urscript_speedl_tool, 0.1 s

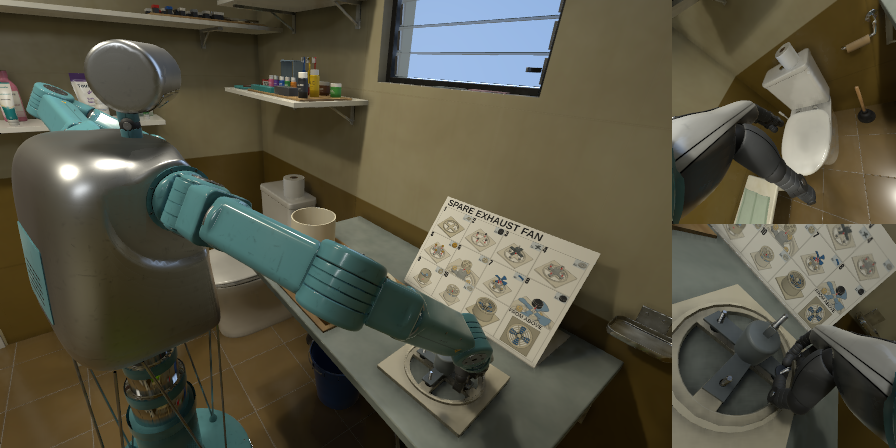R 303 604 519, 0 100 0, 76 0 65, 9, tips 18 29 107, 18 62 108, 6 44 64. L -540 470 1222, 0 100 0, -28 0 -96, 96, tips 15 12 123, 21 -106 124, 4 -106 125. Base. Camera 627, 2 42 91, 100 -4 0

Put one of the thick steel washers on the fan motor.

speedl(in_tool([0.000, 0.000, -0.069, 0.00, 0.00, 0.00]), a=5) # right
rq_move(217) # right
set_thumb([-0.007, -0.017, -0.001]) # right
set_index([-0.008, 0.022, -0.001]) # right
set_middle([0.000, 0.000, 0.021]) # right
speedl(in_tool([0.000, 0.000, 0.000, 0.00, 0.00, 0.00]), a=5) # left
rq_move(0) # left
set_thumb([0.000, 0.000, 0.000]) # left
set_index([0.000, 0.000, 0.000]) # left
set_middle([0.000, 0.000, 0.000]) # left
set_base([0.000, 0.000, 0.00])
